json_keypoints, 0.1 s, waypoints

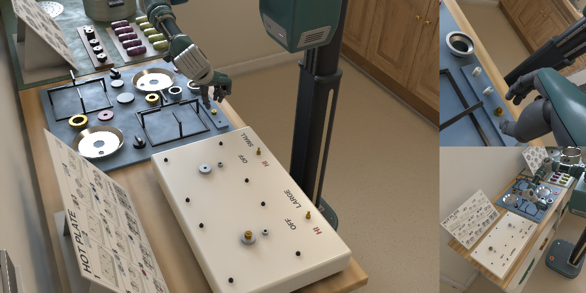R 327 38 935, -1 0 -100, -88 -47 1, 31, tips 15 24 125, 24 70 126, 6 70 126, -10 40 66, -22 39 59. Base. Camera 813 1129 1767, -32 -69 -65, -90 43 -2
{"arm": {"points": [328.1, 38.1, 1054.7, 349.6, 49.5, 934.5, 304.6, 25.6, 935.0], "thumb": [15.2, 24.0, 124.7], "index": [24.1, 70.0, 125.9], "middle": [6.3, 70.0, 125.6], "ring": [-9.8, 40.0, 65.8], "little": [-21.6, 39.3, 59.4]}, "base": [0.0, 0.0, 0.000]}

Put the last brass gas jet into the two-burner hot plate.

{"arm": {"points": [323.9, 37.1, 1043.2, 345.3, 48.2, 922.9, 300.4, 24.6, 923.4], "thumb": [15.4, 25.3, 124.6], "middle": [6.3, 70.1, 125.6], "little": [-20.9, 39.7, 58.3]}, "base": [0.1, -0.3, 0.000]}
